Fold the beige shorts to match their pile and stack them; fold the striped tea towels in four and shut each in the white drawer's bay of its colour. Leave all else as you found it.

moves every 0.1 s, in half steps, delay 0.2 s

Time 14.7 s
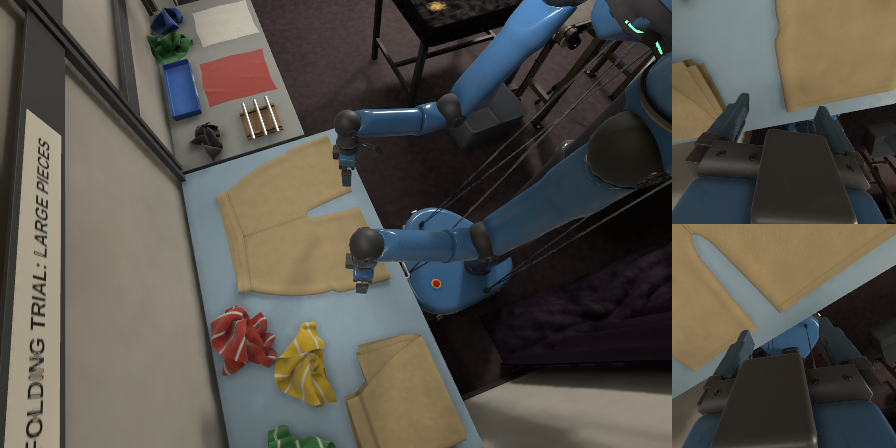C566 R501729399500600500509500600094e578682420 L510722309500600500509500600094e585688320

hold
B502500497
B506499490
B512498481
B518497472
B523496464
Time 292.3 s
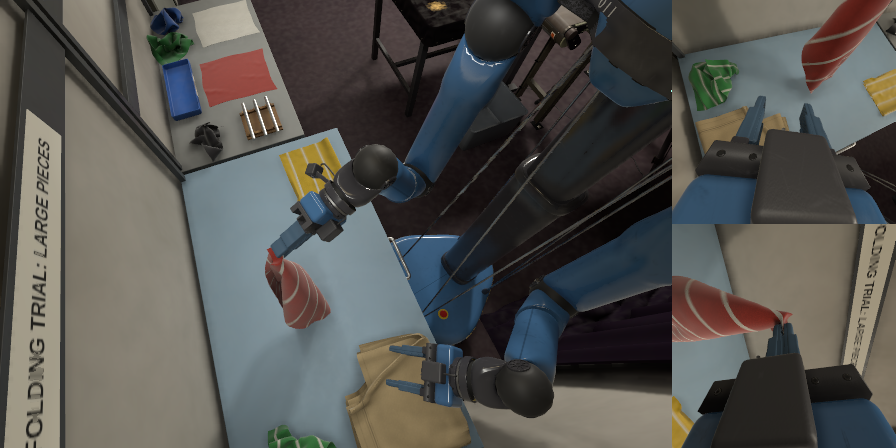C566 R467638297424544453463410477003e544676359 L521674249424564513517500599051e615682284

hold
hold
hold
hold
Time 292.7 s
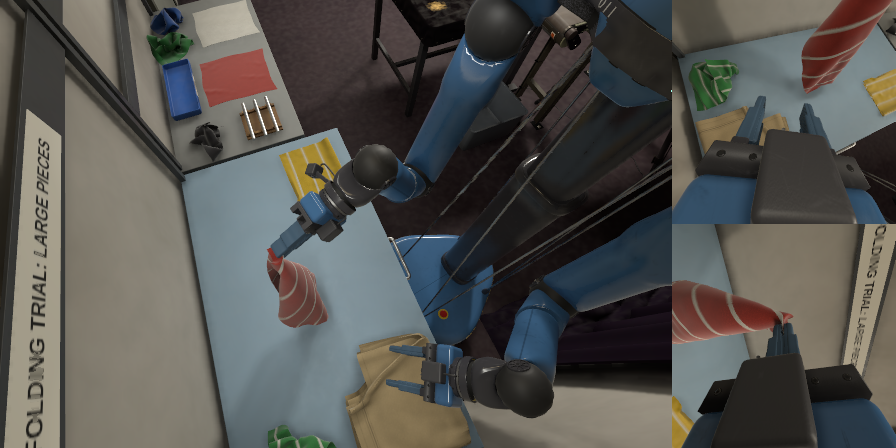C566 R467638297424544453463410477003e544676359 L521674249424564513517500599051e615682284

hold
hold
hold
hold
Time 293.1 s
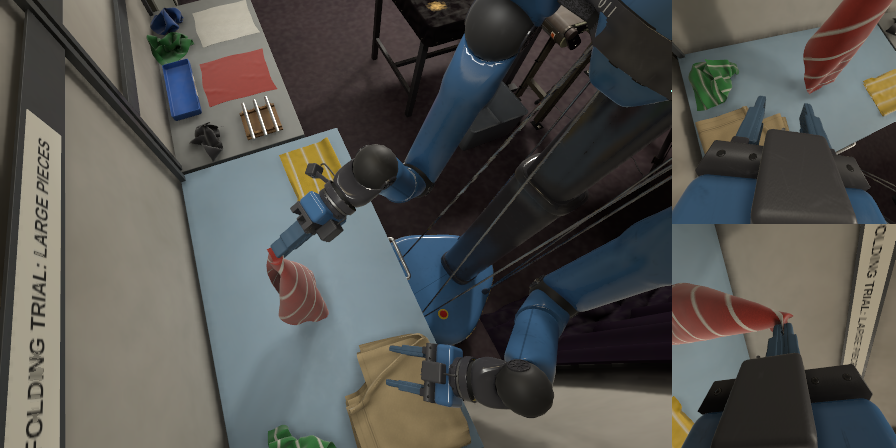C566 R467638297424544453463410477003e544676359 L521674249424564513517500599051e615682284

hold
hold
hold
hold
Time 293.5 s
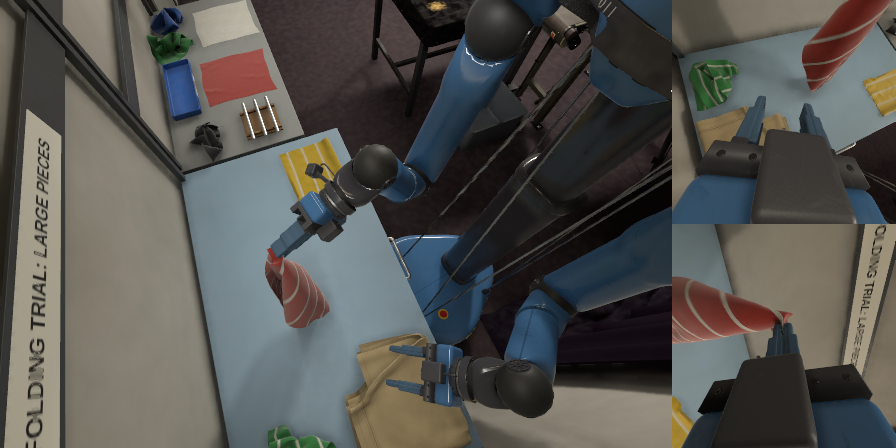C566 R467638297424544453463410477003e544676359 L521674249424564513517500599051e615682284

hold
hold
hold
hold
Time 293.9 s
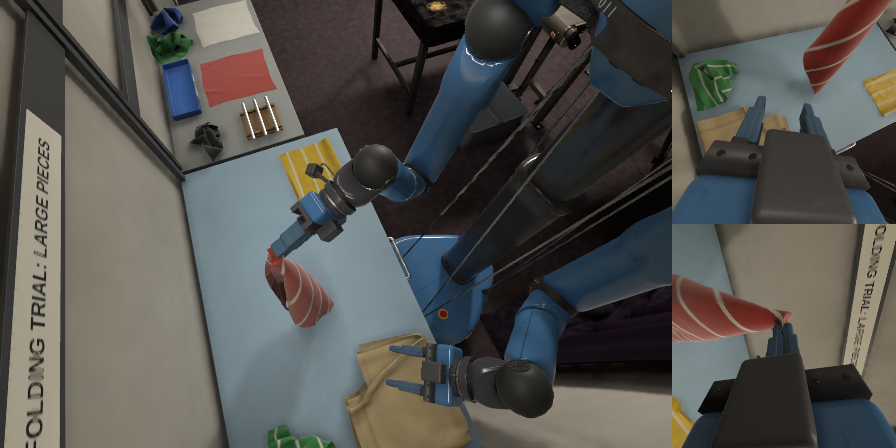C566 R467638297424544453463410477003e544676359 L521674249424564513517500599051e615682284

hold
hold
hold
hold
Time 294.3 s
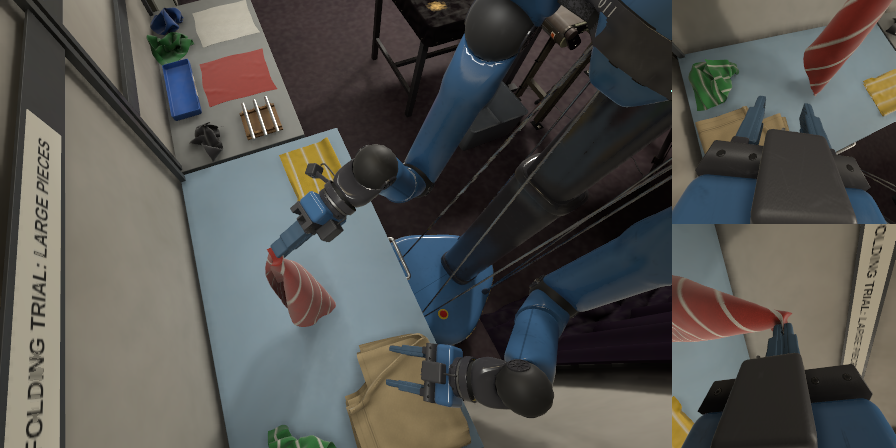C566 R467638297424544453463410477003e544676359 L521674249424564513517500599051e615682284

hold
hold
hold
hold
